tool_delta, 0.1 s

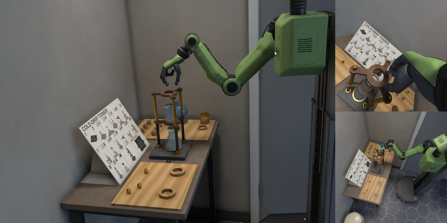R -16 438 1701, -2 100 -1, -100 -2 8, 29, tips 15 25 125, 23 69 126, 6 69 126, -10 40 66. Base. Camera 780, -3 32 95, 100 8 0

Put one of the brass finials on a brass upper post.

R481510499503499507499t501500500i500500500m499501501r500500500 B500500500
